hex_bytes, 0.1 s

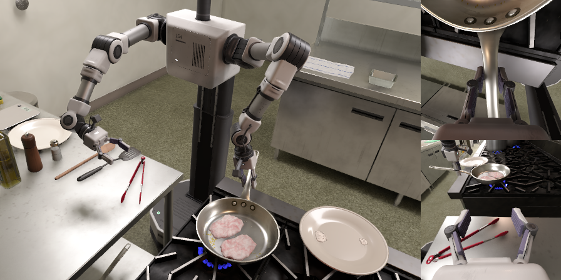R -266 741 987, 85 30 -43, -45 1 -89, 78. L 212 828 978, 27 96 -2, -88 25 41, 25. Camera 917, 4 55 83, 100 -8 0

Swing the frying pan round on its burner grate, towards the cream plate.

8008008008008008003127FD74A8308158448D5FFF
